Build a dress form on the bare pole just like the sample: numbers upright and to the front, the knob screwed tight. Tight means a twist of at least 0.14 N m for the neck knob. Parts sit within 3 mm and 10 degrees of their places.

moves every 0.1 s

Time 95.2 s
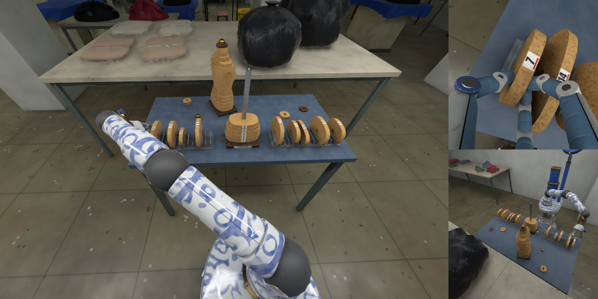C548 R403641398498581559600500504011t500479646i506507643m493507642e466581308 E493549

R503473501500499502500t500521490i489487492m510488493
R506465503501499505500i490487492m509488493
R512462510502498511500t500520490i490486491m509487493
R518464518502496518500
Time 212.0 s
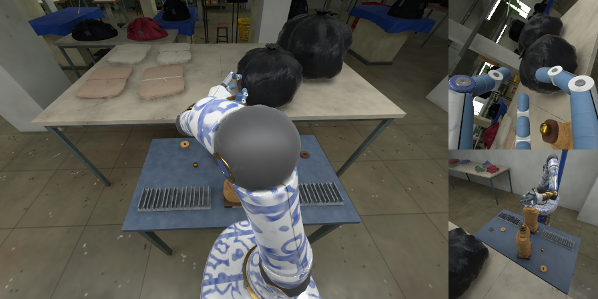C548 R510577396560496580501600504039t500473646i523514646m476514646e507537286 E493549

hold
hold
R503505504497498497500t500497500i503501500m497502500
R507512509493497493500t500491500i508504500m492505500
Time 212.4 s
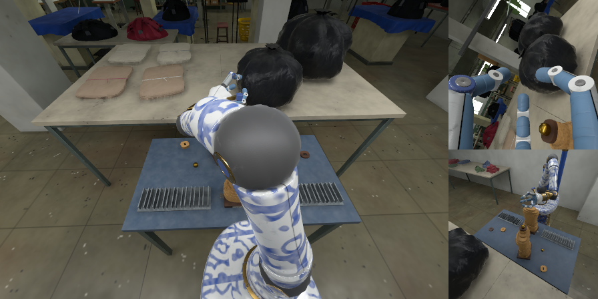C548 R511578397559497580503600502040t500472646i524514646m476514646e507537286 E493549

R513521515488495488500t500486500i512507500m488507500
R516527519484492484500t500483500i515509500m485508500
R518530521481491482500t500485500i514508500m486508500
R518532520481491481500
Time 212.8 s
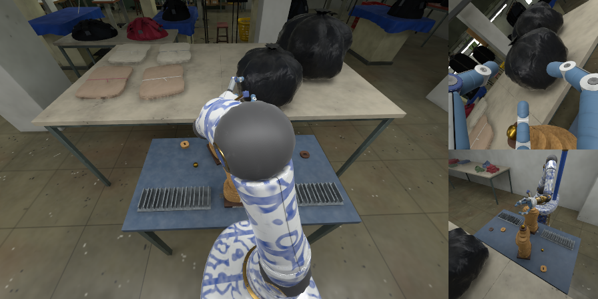C548 R517589405552503586525595482075t500454647i539523647m461522647e506538290 E493549

R517532520481490482500
R518532520480490482500
R518532519480490482500
R517532518481490482500
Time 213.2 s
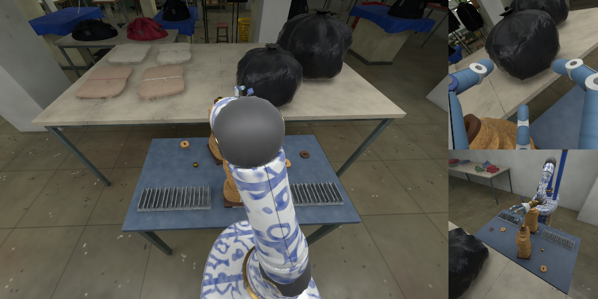C548 R524604414542515590554575462085t500449647i544525646m456525647e505540297 E493549

R518532518481489482500
R518532517481489482500
R518532516481489483500
R517532516480489483500
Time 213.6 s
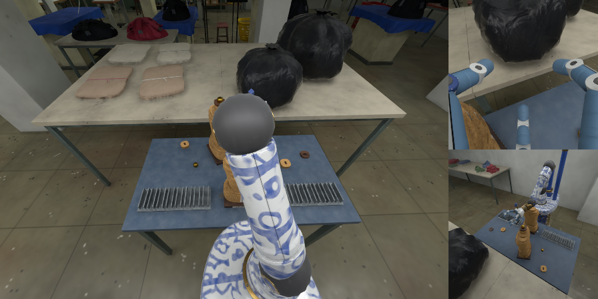C548 R532619422534530589577546455085t500449647i544525646m456525647e505545306 E493549

R518531514480488483500
R518530512480488484500
R518527509480487486500
R518524507479487487500
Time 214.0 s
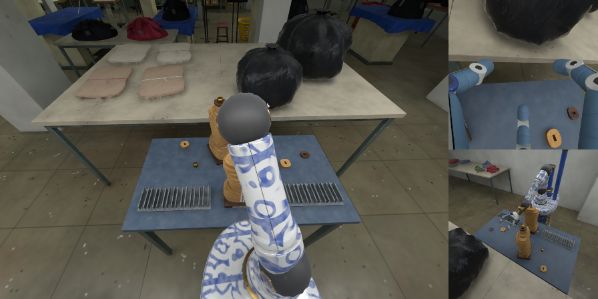C548 R539632427528549583592512461085t500449647i544525646m456525647e507549314 E493549

R519522503478487488500
R518521500479486489500
R520520497479485490500
R521520495479484491500
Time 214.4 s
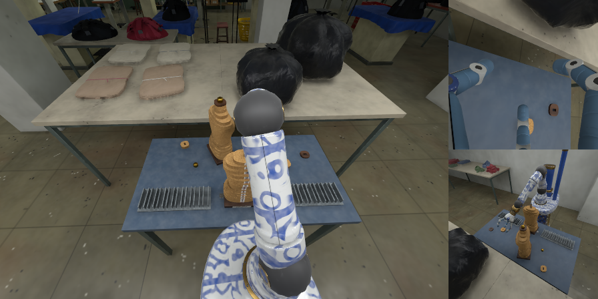C548 R547643427523569569597485482086t500449647i544525646m456525647e515551321 E493549

R521520493480483492500
R522521491480482493500
R523522489481481494500
R524523488481481494500
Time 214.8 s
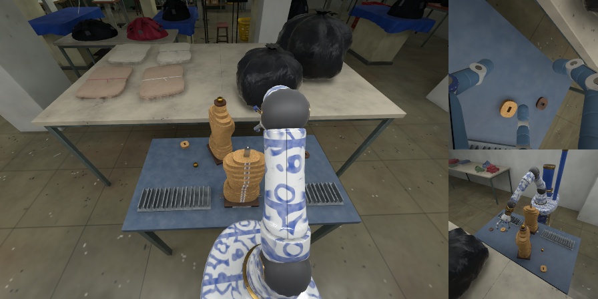C548 R556653423516585550595473515086t500449647i544525646m456525647e530554326 E493549

R525524486482480495500e535513511
R526525485483479496500
R528525483483479497500
R528526482483478498500
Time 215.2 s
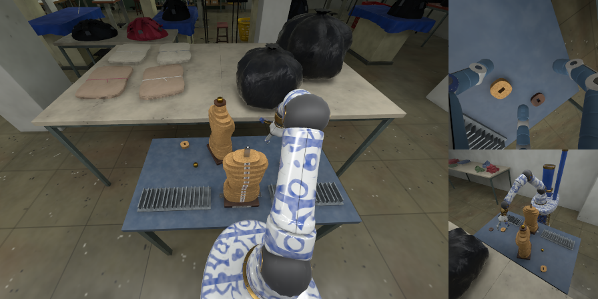C548 R567664416510595530582475551086t500449647i544525646m456525647e544560331 E493549

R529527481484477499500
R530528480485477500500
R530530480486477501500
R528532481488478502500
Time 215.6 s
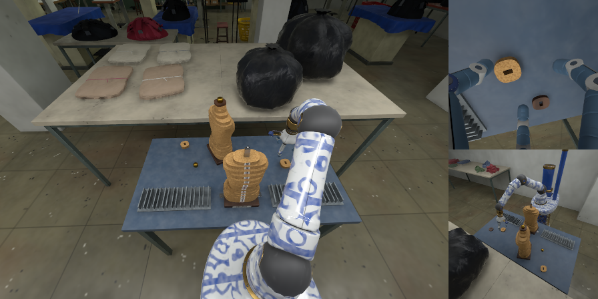C548 R580677407503599510559490580086t500449647i544525646m456525647e557571335 E493549

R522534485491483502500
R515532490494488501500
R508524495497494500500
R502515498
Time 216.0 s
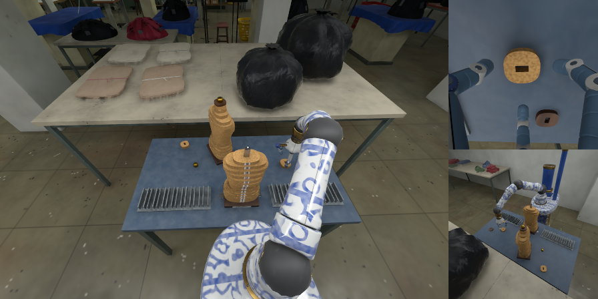C548 R587690402500600500542500591086t500449647i544525646m456525647e564581338 E493549

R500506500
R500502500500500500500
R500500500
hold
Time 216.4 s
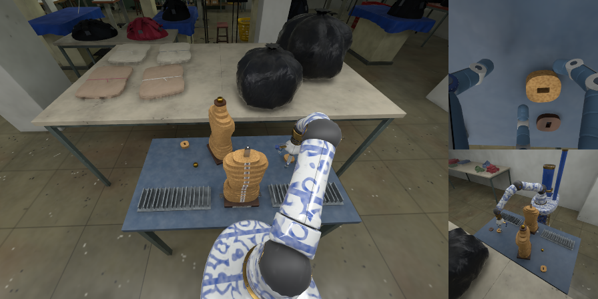C548 R587692401500600500542500591086t500449647i544525646m456525647e564583339 E493549

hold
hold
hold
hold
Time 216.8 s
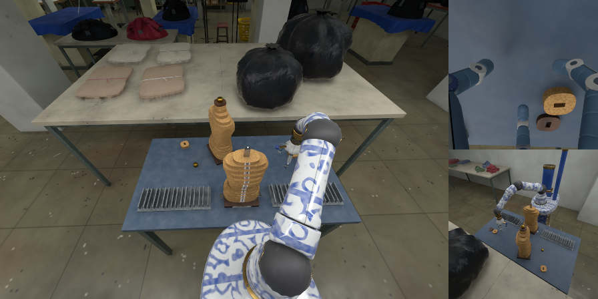C548 R587692402500600500542500591086t500449647i544525646m456525647e564583338 E493549

R500493500
R500485500
R499478500
R500473500
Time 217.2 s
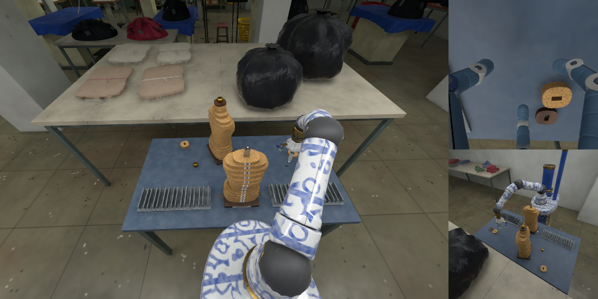C548 R587686402500600500542500591086t500449647i544525646m456525647e564579337 E493549

R500470500
R500470499
R499476499
R500483500
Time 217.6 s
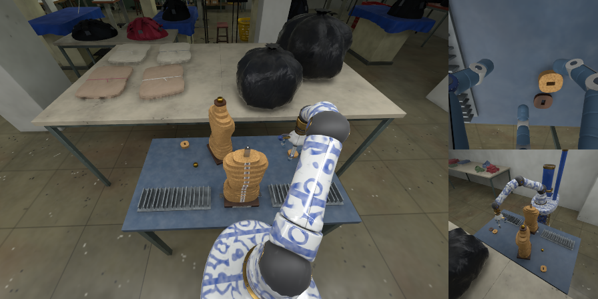C548 R587674402500600500542500591086t500449647i544525646m456525647e562573334 E493549

R500491500
hold
hold
hold
B501496500
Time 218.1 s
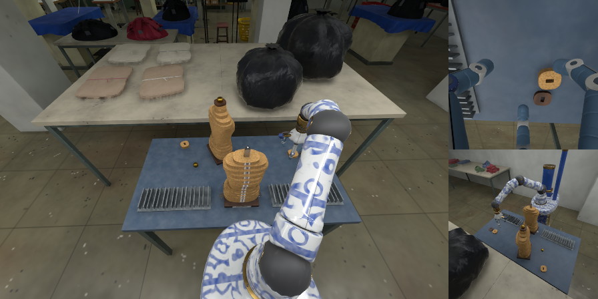C548 R587672402500600500542500591086t500449647i544525646m456525647e562572333 E493549

B505484500
B509469500
B511458499
B512454499
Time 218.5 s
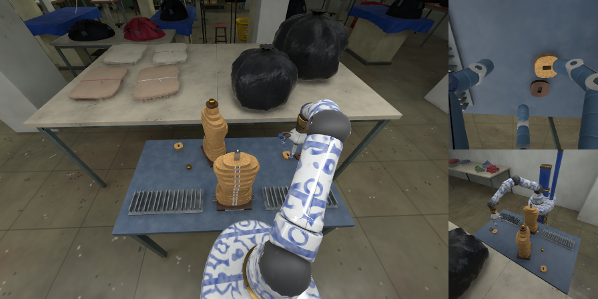C548 R587672401500600500542500591086t500449647i544525646m456525647e562572333 E493549

B512458500
B509469500
B504484500
hold
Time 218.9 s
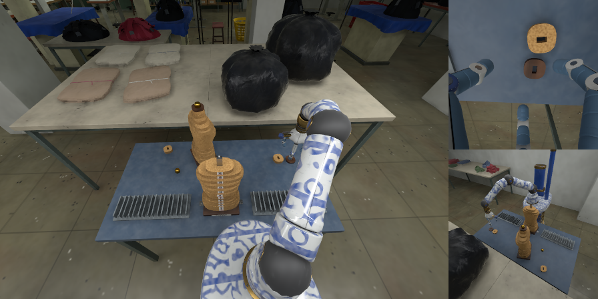C548 R587672401500600500542500591086t500449647i544525646m456525647e561572333 E493549

hold
hold
hold
hold
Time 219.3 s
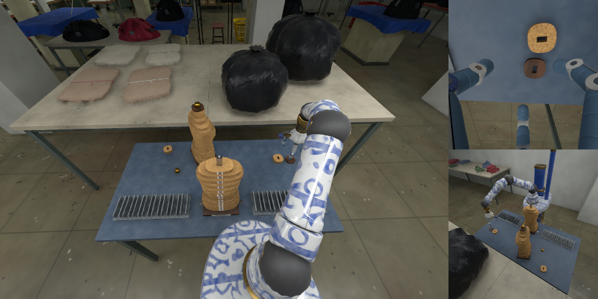C548 R587672401500600500542500591086t500449647i544525646m456525647e562572333 E493549

R498501503500496500500
R496503506500491500500
R493506510499484500500
R491508513499479500500
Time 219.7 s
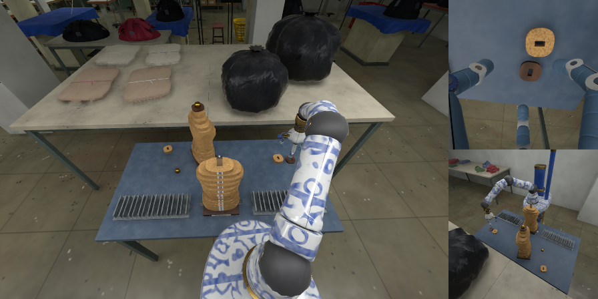C548 R585674404500600499529501596086t500449647i544525646m456525647e562574335 E493549

R489510514500477500500
R488512513501476500500
R488518510501477500500
R488524508501480500500
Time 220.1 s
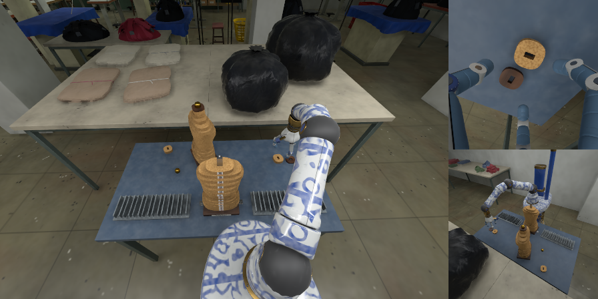C548 R580680409500600499494501600086t500449647i544525646m456525647e562581339 E493549

R492527505501486500500
R495528502501492500500
R498522501
R499513500500499500500
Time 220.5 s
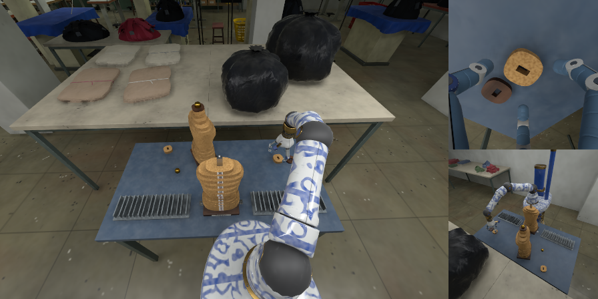C548 R577691411500600500479500598086t500449647i544525646m456525647e562588341 E493549

R500506500
hold
hold
hold
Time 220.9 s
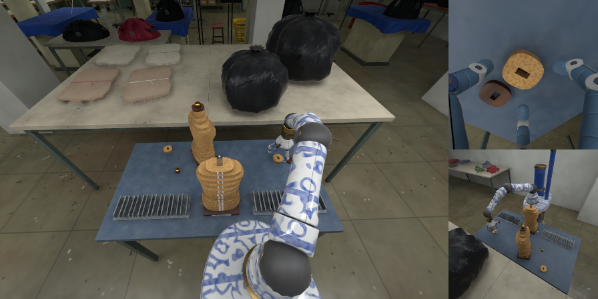C548 R577692411500600500479500598086t500449647i544525646m456525647e562589342 E493549

R500503498500502499500
R500507497500503499500
R499511498
R499512499
